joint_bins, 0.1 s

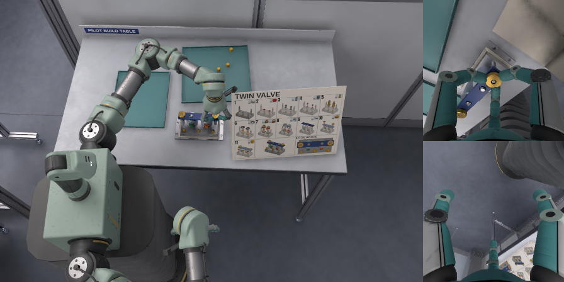R joints 104 37 -77 127 -111 125 139, 355 -140 185, 0 0 -100, 0 100 0, 142, tips 0 -82 147, 71 41 147, -71 41 147. L joints 101 65 -93 107 -123 116 -26, 453 375 98, 1 1 -100, 87 -49 1, 21, tips 0 19 131, 13 -13 131, -17 -6 131. Torso joints 335. Base. Camera 412 -413 1436, 1 45 -89, 100 -7 -2

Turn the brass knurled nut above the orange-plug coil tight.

128 128 128 128 128 128 128 255 128 128 128 128 128 128 128 128 128 129 128 127 128 129 127 117 11 128 128 128 128 128 128 128 128 128 128 128 128 128
